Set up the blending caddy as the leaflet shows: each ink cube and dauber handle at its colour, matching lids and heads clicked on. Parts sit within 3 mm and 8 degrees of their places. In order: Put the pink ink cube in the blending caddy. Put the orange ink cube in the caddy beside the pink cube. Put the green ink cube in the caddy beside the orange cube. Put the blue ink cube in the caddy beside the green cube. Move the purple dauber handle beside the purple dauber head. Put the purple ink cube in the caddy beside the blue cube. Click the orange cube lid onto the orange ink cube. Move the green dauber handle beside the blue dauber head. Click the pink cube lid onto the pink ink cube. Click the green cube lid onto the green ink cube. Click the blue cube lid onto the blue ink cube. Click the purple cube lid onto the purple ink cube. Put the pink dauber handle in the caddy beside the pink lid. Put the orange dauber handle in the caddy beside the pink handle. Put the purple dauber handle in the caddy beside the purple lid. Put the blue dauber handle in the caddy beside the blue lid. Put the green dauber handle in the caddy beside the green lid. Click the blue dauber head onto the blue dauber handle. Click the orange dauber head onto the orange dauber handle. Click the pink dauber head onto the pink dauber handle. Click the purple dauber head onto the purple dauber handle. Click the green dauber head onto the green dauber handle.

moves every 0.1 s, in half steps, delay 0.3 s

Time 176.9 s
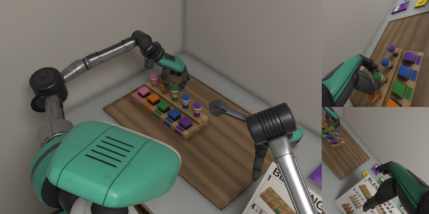C543 R553662388500600499551501586096t515488623i521606624m504606625r487607622l472604602e561660299 L508725520501600499400501493022t515472624i524435625m506434625r490457556l478458551e412688478

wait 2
L500508500t502477493i498511497m500511496
L500514500t504466486i497517495m500517493
L498520501t504465485i497517494m500517492
L498526501t504465485i497518494m500518492
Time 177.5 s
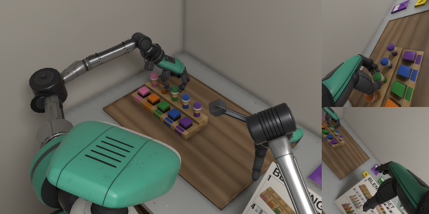C543 R553662388500600499551501586096t515488623i521606624m504606625r487607622l472604602e561660299 L508726520501600499400501493022t515472624i524435625m506434625r490457556l478458551e412688478

L498526501t504466486m499517493
Lt503467486i498517494m499516493
L497524503t503469488i498515495m499515494
Lt503472489i498514495m500514495
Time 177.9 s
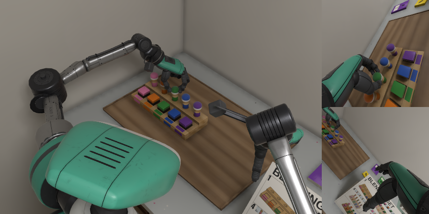C543 R553662388500600500551500586096t515488623i521606624m504606625r487607622l472604602e561660299 L509726520502600500400502493021t515471624i524435625m506435624r490457556l478458551e412689478

Lt502475491i498512496m500512496
L499512503t501487496i499506498m500506498
L499492503t500499500i500501500m500501500
L499484503t500499500i500501500m500501500
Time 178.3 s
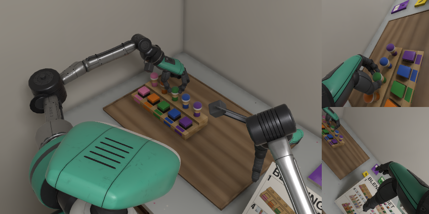C543 R553662388500600500551500586096t515488623i521606624m504606625r487607622l472604602e561660299 L508726520502600500400502493021t515471624i524436625m505435625r490457556l478458551e412689478

Li499500500m501500500r500502510l501503508
L499492498t501491499i499502500m501502500r500502509
Lt501485497i499505499m501505498r500501504l500501504
Lt502480495i499509498m500509497r500500497l500499498
